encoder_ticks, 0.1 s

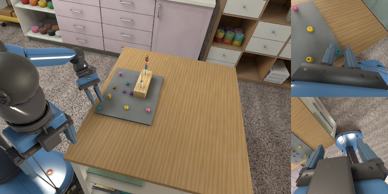R joints -35 38 77 0 -115 35, 533 106 344, 0 0 -100, 0 -100 0, 94. L joints 79 -9 79 47 -79 73, 287 436 66, 70 -18 -69, -25 -97 0, 29. Torso joints 845. Base. Camera 809 43 771, -37 58 -73, 80 60 7
1646,2480,2927,2048,739,2450,94,2946,1947,2944,2585,1152,2877,29,845,0,0,2048

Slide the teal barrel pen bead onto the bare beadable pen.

1646,2480,2927,2048,739,2450,94,2935,1962,2895,2593,1183,2858,29,845,0,0,2048
